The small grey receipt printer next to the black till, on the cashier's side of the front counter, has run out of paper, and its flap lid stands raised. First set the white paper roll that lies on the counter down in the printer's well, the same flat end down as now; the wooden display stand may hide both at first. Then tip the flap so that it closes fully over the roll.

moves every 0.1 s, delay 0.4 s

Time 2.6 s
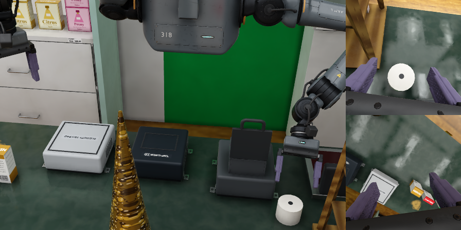C534 R402629479503600495420500440094e451553540 L585708479482569429403500525094e656622564

L498525496500494500500
L499521498
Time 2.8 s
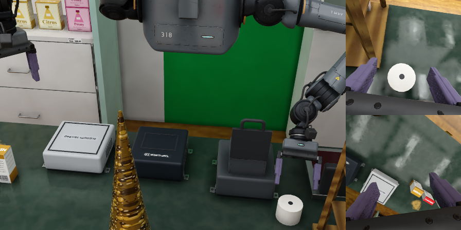C534 R402629479504600495420500440094e451553540 L585711478485569429402500521094e655625564

L500517499
L500513500
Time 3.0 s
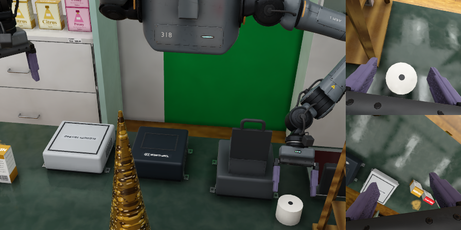C534 R402629479503600495420500440094e451553540 L584717476489569428401500515094e654632563

L500507500
hold
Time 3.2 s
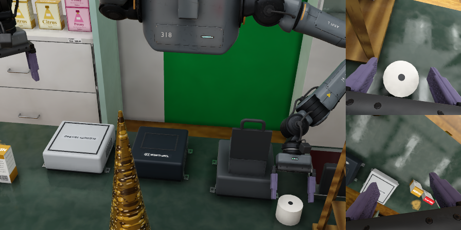C534 R402628479503600495420500440094e451553540 L584722476492569428401500511094e652639562

hold
L500500501500500500460
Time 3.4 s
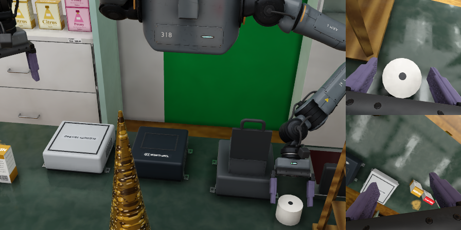C534 R402628479503600495420500440094e451553540 L584726475492569428401500511094e651642562

L500500501500500500460
L500500500500500500460
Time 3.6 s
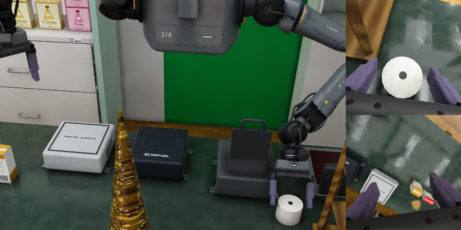C534 R402628479503600495420500440094e451553540 L584727476492569428401500511094e651643562

hold
hold
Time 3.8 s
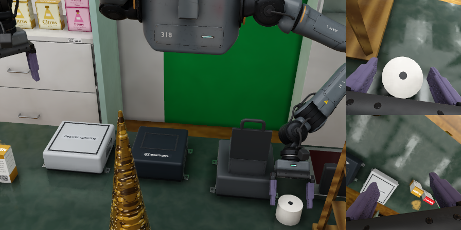C534 R402628479503600495420500440094e451553540 L584727476492569428401500511094e651643562

L500500500500500500460
L500500500500500500460
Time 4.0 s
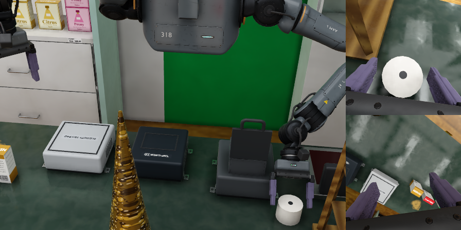C534 R402629479503600495420500440094e451553540 L584727476492569428401500511094e651643562

L500500500500500500490
L500500500500500500490
